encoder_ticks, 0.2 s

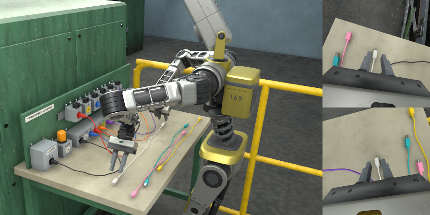R joints 80 32 -117 108 -116 98 -10, 361 -242 57, 2 -59 -81, -100 -5 1, 29. L joints 84 45 -124 116 -118 94 -6, 323 311 57, -4 59 -81, 100 7 0, 28. Torso joints 467. Base. Camera -263 1305 809, 35 -85 -38, -91 -40 6
2954,2417,715,3276,727,3166,1939,29,2998,2565,637,3370,704,3119,1980,28,467,0,0,2048

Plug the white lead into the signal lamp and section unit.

2937,2417,707,3254,712,3147,1936,29,2977,2564,628,3351,684,3099,1980,28,467,0,0,2048
